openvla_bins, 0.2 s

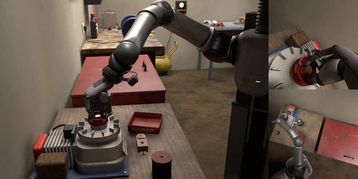R -108 78 786, 3 93 36, -97 11 -22, 1, tips 2 30 104, 24 49 105, 6 38 59, -8 35 51. Base. Camera 502, -3 -94 -35

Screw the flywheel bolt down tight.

128 128 128 128 128 128 0 133 130 128 126 126 127 128 128 128 128 128 128 128 128 128
